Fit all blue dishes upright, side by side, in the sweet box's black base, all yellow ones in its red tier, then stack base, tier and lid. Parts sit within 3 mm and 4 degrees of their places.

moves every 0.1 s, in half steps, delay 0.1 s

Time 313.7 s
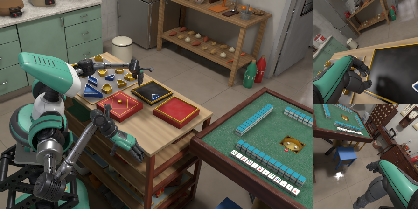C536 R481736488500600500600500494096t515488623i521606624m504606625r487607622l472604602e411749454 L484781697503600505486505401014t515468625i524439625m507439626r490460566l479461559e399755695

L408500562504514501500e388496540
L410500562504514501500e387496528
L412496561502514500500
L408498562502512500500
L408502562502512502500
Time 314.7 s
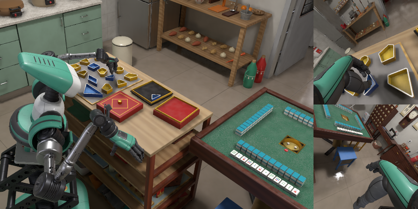C536 R481736488500600500600500494096t515488623i521606624m504606625r487607622l472604602e411749454 L437781730505599510462512408014t515468625i524439625m507439626r490460566l479461559e339749700

L408500562502514498500
L408500562502514498500
L410498562504514499500
L412500561504512499500e443504456
L415502559504512499500e454510461
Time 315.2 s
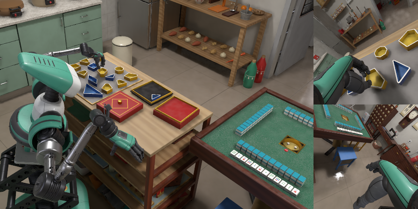C536 R481736488500600500600500494096t515488623i521606624m504606625r487607622l472604602e411749454 L413780746508599512450515415014t515468625i524439625m507439626r490460566l479461559e317747688

L424512552503512497500
L440520541502510500500
L461520525502506500500
L482510512
hold
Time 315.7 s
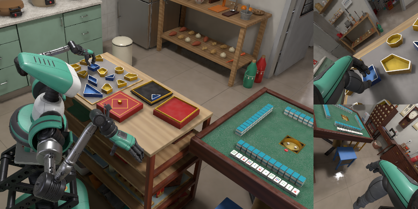C536 R481736488500600500600500494096t515488623i521606624m504606625r487607622l472604602e411749454 L396783758510599514443517420014t515468625i524439625m507439626r490460566l479461559e309748681

hold
hold
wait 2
L502500500
hold
hold
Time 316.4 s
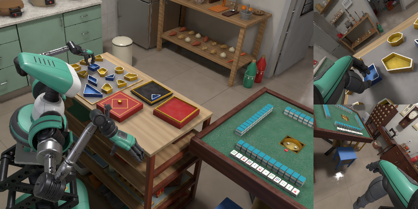C536 R481736488500600500600500494096t515488623i521606624m504606625r487607622l472604602e411749454 L396784758510598514443517420014t515468625i524439625m507439626r490460566l479461559e309748681

hold
L497512497
L497524495500498500500
L497534497
L498536498
L500524500
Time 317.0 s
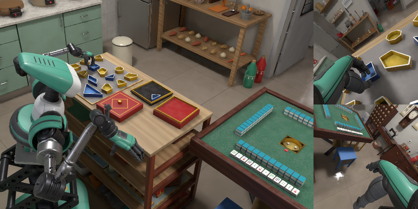C536 R481736488500600500600500494096t515488623i521606624m504606625r487607622l472604602e411749454 L395788757510598514443517420014t515468625i524439625m507439626r490460566l479461559e308748680

hold
L500500500
Lt500497500i500503500m500503500
Lt500494500i500505500m500506500
Li500505500
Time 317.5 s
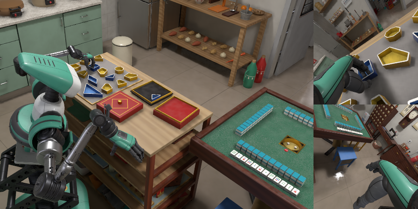C536 R481736488500600500600500494096t515488623i521606624m504606625r487607622l472604602e411749454 L395791757510598514443517420011t515467625i524440625m507440626r490460566l479461559e308749680

Lt500494500i500505500m500506500
Lt500495500i500505500m500506500
Lt500495500i500505500
Lt500495498i499502499m499503498
Lt501489496i499504498m499505497r500499498l500500499
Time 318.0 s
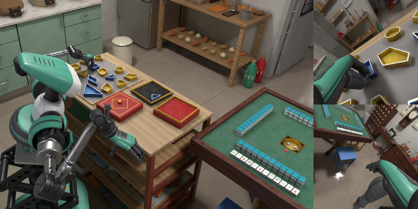C536 R481736488500600500600500494096t515488623i521606624m504606625r487607622l472604602e411749454 L395791757510598514443518420000t515461626i524446626m507447627r490460566l479461559e308748680

Lt502483493i498506497m499507495r500500497l500500497
Li498507497m499508495
L500494500t502483494i498508497m499509496r500500497
L500470498t502484494m499509496r500500497l501499498
L505446495500502500500l501499498e503502503
